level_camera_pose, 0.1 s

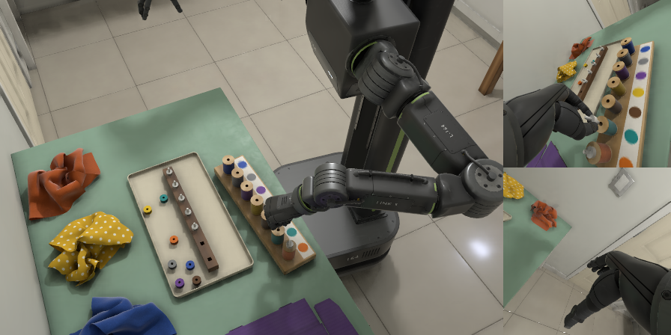R -247 817 1169, 0 100 0, -96 0 -29, 81, tips 13 -10 103, 18 89 104, 3 90 105, -11 90 102, -24 88 86. L 61 954 580, 0 100 0, 99 0 -14, 5, tips 13 -26 104, 13 -49 105, 6 -38 52, -9 -35 47, -18 -35 43. Base. Camera 1065, 0 79 61, 100 0 0
R438704542500600500404500471081t500500500i500500500m500500500r500500500l500500500 L515739395500600500599500486005t500500500i500500500m500500500r500500500l500500500 B500500500

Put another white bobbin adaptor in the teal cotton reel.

L515740395500600500599500486000t502485496i503514495
